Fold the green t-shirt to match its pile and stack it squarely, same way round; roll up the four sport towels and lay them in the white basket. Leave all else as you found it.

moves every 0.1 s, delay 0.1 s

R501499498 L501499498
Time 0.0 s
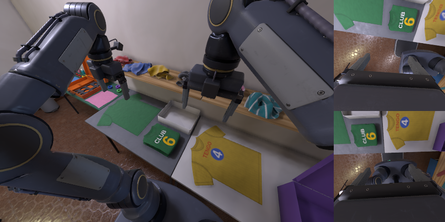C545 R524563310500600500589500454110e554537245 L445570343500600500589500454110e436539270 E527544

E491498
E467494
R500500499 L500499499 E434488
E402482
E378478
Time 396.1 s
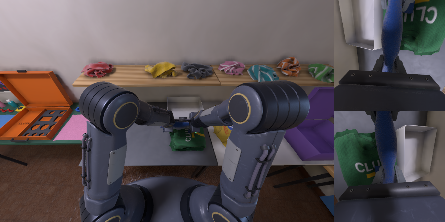C548 R534658358490588547501453588030e542541287 L502659359510588547499547412030e467546291 E500548

B499490500
B499490500
B498490500
B498490500
B499490500
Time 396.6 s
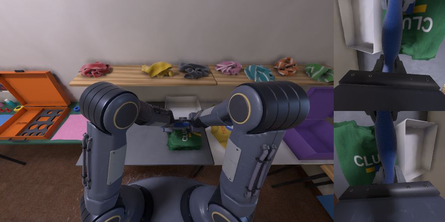C548 R534658358490588547501453588030e542541287 L502659359510588547499547412030e467546291 E500548

B499491500
B499492500
B499493499
B499494499
B499495500
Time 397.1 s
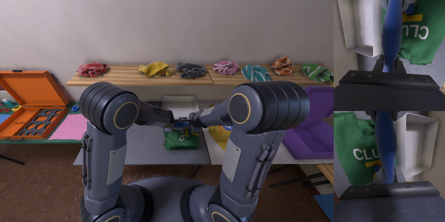C548 R533658358490588547501453588030e542541287 L502659359510588547499547412030e467546291 E500548

B499496501
B499497500
hold
B500496500
B499492500
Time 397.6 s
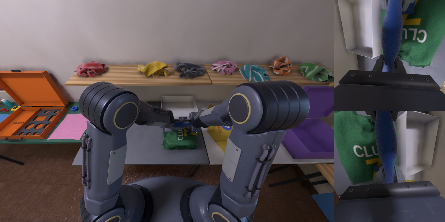C548 R533658358490588547501453588030e541541287 L502659359510588547499547412030e466546292 E500548

B499491500
hold
hold
hold
hold
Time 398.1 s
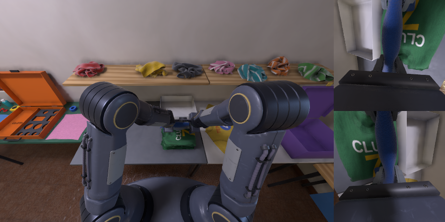C548 R533658358490588547501453588030e541541287 L502659359510588547499547412030e466546291 E500548

hold
hold
hold
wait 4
R501499505 L501499505
R502499512 L502499511
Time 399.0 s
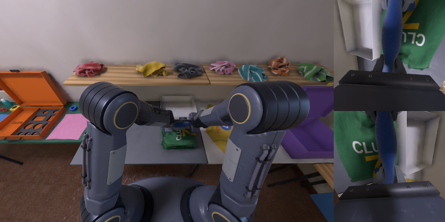C548 R533658358490588547501453588030e541541287 L502659359510588547499547412030e466546291 E500548

R503500519501500500500 L503500519501500500500
R504500524 L504500523
R505500526501499500500 L505500525501499500500
R504500527 L505500526
R504501526501500500500 L504501526501500499500
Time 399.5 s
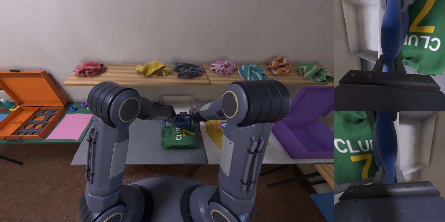C548 R536659369490587548500452588030e541545293 L504659369510587548500548412030e466550299 E500548

R503501526502500500500 L503501526502500499500
R502501526 L503501525
R503501526e495513517 L502501525
R502502526502500500500e495513517 L501502526502500500500
R501502527e497514517 L501501527
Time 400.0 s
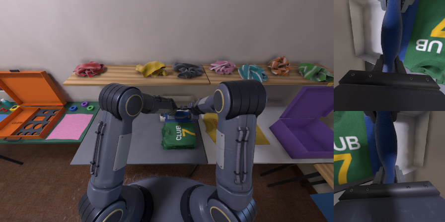C548 R538660385490586549500450587030e539552304 L506660385510586549500549413030e465559309 E500548

R500503526503500500500e498514517 L501502526503500500500
R501504526503500500500e499515517 L501505526503500500500
R501505527503500500500e500517518 L501506527503500500500
R500506526503500500500e500518517 L500507526503500500500
R499508525503500500500e499519517 L499508525503500500500
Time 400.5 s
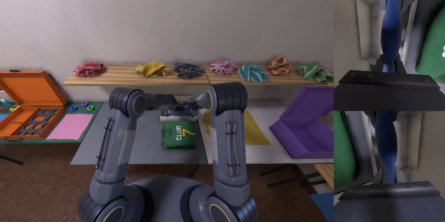C548 R538662399490584553500447585030e538559311 L507663398510584553500553415030e466566316 E500548

R499509524e497520517 L499509524
R499512524e494523519 L499511524
R499514524499500500500e491527519 L498515524499500499500
R499517522498500500500e492530519 L499518522498500499500
R499519518497500500500e493530518 L499520518497500500500
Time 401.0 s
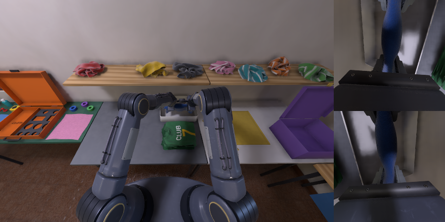C548 R538670414489584553500446584030e535573322 L507670414510584553500554416030e465582326 E500548

R500521510496500500500e494527515 L500520510496500500500
R500522503494500500500 L499522503494500500500
R499522499492500500500 L499522499492500500500
R500521497490500500500 L500521496490500500500
R501517492489500500500 L500517491489500500500
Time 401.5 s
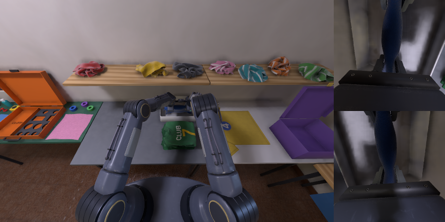C548 R538682418489590543499456590030e532586328 L507682417510590543500543410030e464596332 E500548

R501513487488500500500 L501513487488500499500
R500509483489500500500 L500509484489500499500
R500509481489500499500 L500509481489500500500
R501508480488500499500 L501508480488500500500
R501507481489500500500 L500507481489500500500
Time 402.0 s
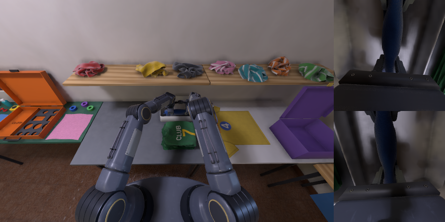C548 R538689410490597523499477597030e531592330 L507689410510597523500523403030e464604333 E500548

R501506485491500500500 L500506484491500500500
R500504488493500500500 L500504487493500500500
R500502493 L500503492
hold
hold
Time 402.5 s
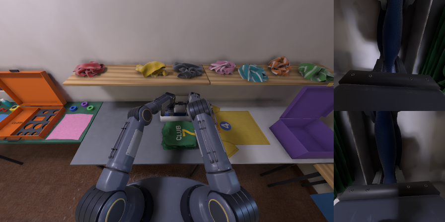C548 R538691404490599511499489599030e532594331 L508691404511599511500511401030e464606334 E500548

hold
hold
R499500500500500500509 L499500500499500500509
R499499501500500500518 L499500502499500500518
R500499502 L499500503
R500499503500500500527 L498500502500500500525
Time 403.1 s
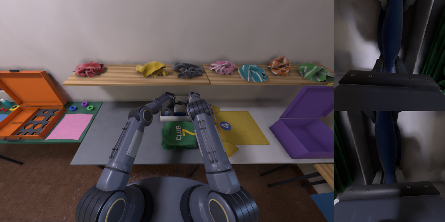C548 R538691405490599511499489599030e532594331 L507691405511599510500510400046e465608334 E500548

R499499503 L499498503
R499498503500500500522 L499498503500500500509
R499498503 L499498502
R500498503500500500509 L499498502500500501509
R500498503 L499498503
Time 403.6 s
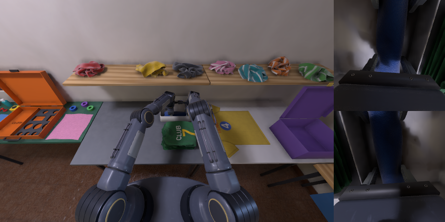C548 R538691407490599510499490599074e533596332 L507691407510599510500510400075e467611334 E500548

R499498503 L499498502
R499498501
hold
hold
hold
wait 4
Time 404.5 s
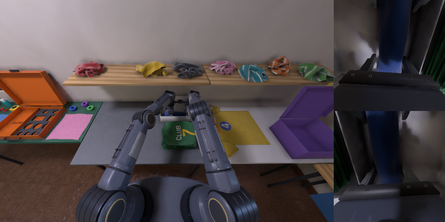C548 R538690408490599510499490599074e533597332 L507690408510599510500510400075e468613333 E500548

R499494499502500500500 L500494499503500500500
R499488500505500500503e495489497 L500488500506500499503
R499481501508500500500e494480493 L499481500509500499500
R500479501510500500500e496476491 L498478500511500500500
R500477502512500501500e498473489 L499476501512500500500
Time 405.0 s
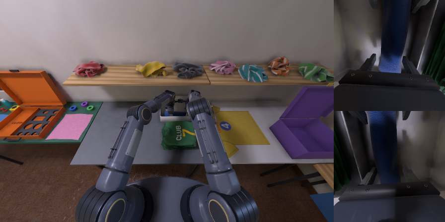C548 R538684409489597521499479598077e531588329 L507684409510597522500522402078e463599332 E500548

R500478501513500500500 L500478500512500500500
R500479500513500500500 L500479500512500500500
R500480499512500500500 L500480498512500500500
R500481497512500500500 L500481497512500500500
R499481494511500500500 L499481494512500500500
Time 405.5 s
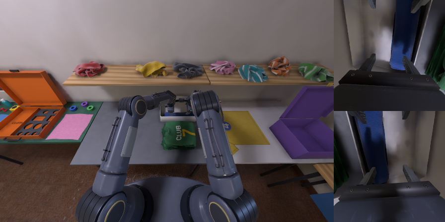C548 R538673409489590543499457590077e532573322 L507673409511590543501543410078e462582327 E500548

R500481490510500500500 L500481490511500500500
R501482487509500500500 L501482486509500500500
R501486486508500500500 L501486486507500500500
R500490488506500500500 L500490489505499500500
R500495493 L499495494
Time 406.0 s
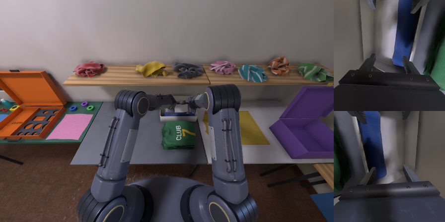C548 R538665404489582557500443582077e541562314 L507665403511582557501557418078e468569317 E500548

L499498497
hold
hold
R501495490500500500497 L498497488500498499497
R502490479500500500495 L495494476500495497494
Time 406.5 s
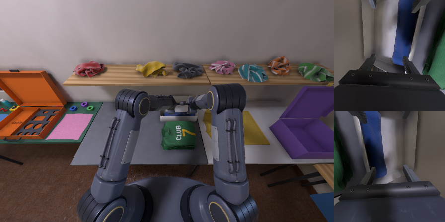C548 R538665403489582557499443582077e541561314 L507665402510581557502557418078e468568316 E500548

R504485468 L492489463500492496500
R505483462 L489487456499490495491
R506483461 L487485455499488494500
R506484464500500500494 L486484459499488493497
R506486470 L486483466498488493500
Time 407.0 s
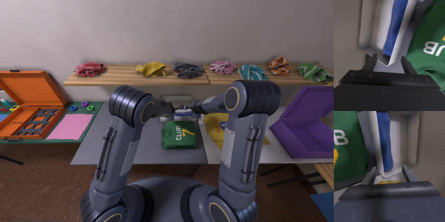C548 R541656384489581557500442582066e550548299 L501657380508581558524555420066e474552297 E500548

R506489476 L485481473498488494500
R506490481e502491483 L484479478499487494500
R506490483e501492484 L484477480499487493496
R507491485e503493486 L483474483498487493500
R507492487 L482471485498487493500
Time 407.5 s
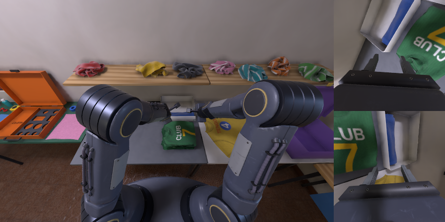C548 R545651374489581557500442582066e552543291 L493647369505582558547549426062e469544286 E500548

R507493488 L483470485499487494500
R507493489 L482469486499487494496
R507494489 L482468488498487493500
R506494491 L483468491498487493500
R506495492 L484467493499487493500
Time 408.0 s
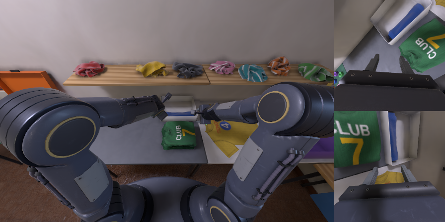C548 R549647368489581557500443582066e555540283 L483629362502583556571538441058e451536272 E500548

R506495493 L485468494499487493496
R504496494 L486469496499487494500
R503496495 L486468499499487493500
R503496495 L487467500499487493500
R502496495 L488467502499487493497
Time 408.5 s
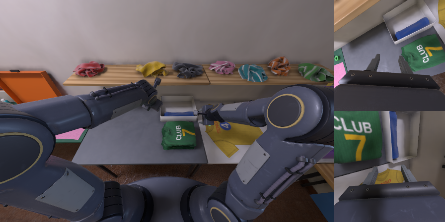C548 R551645365489581557500443582066e557539279 L475611361499584554588526460054e440535265 E500548

R503497496 L488465504499487493500
R503497496 L488464505499487493500
R502497496 L489466506499487493500
R502497496 L489468508500487492497
R502497497 L490472509500488493500
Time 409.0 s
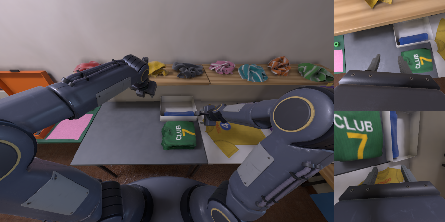C548 R553644363489581557500443582066e557538277 L469593364498585552598512483048e437535263 E500548

R501498497 L491475510499488493500
R501499497 L492480511499487493500
R501499497 L493485513499488493500
R500499497 L494490518499493496500
R500499497 L494493524
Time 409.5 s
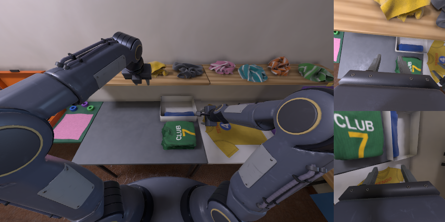C548 R553643362489581557500443582066e558538276 L466583371498587550600501502048e440535267 E500548

R500499497 L494494533499499500500
L495495540
R500499498 L495496548499500500500
R500499498 L495497549
R499499497 L495498543
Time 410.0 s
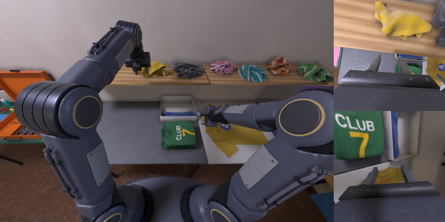C548 R553643361489581557500443582066e558538274 L463581395498588547600501504048e452543291 E500548

L497499531500500499500
L499498514
R500499499 L499498504
hold
hold
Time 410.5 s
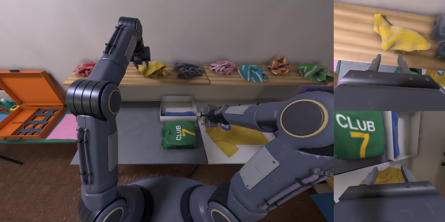C548 R553643361489581557500443582066e558538274 L462581404498588547600500504048e453549300 E500548

L500503503500502500497
L499506508500503501494
L499511514500505500500
L501514516500506500493
L500517515500507500500
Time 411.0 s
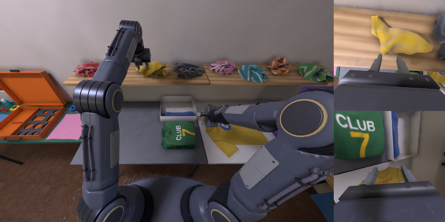C548 R553643361489581557500443582066e558538274 L462584408501588547600500498039e453552304 E500548

L501518513500507500500
L500519511501504500500
L501519508501502500500
L500517505
L500513503
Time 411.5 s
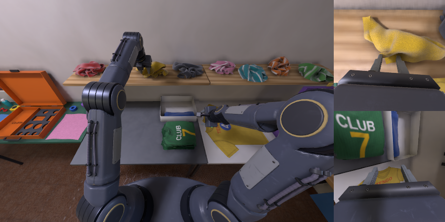C548 R553643361489581557500443582066e558538274 L463596415504588547599501490039e452557310 E500548

hold
L500502499
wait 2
L500499499
hold
L500500499
L500501499
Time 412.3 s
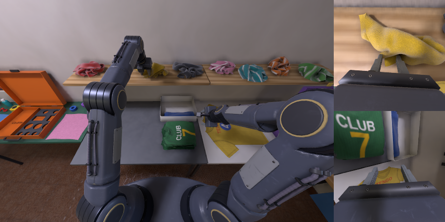C548 R553643361489581557500443582066e558538274 L463598416504588547599501490039e452557311 E500548

hold
L500501498
L500502498
hold
L499501499
